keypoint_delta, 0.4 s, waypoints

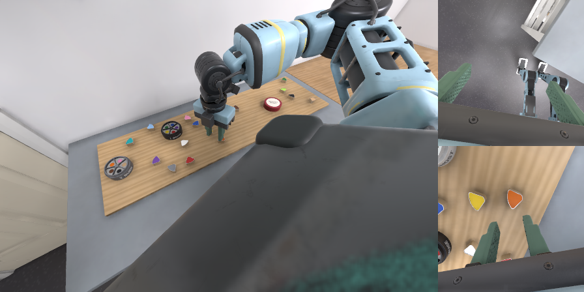R -14 379 321, 0 100 0, 86 0 -51, 35. L -386 253 -141, 1 100 0, 70 0 72, 110. Base. Head -46 54. Camera 1251, 0 81 58, 100 0 0

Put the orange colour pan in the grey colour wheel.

R526503512502500500501500500 L500500500499501500499500500 B499500500
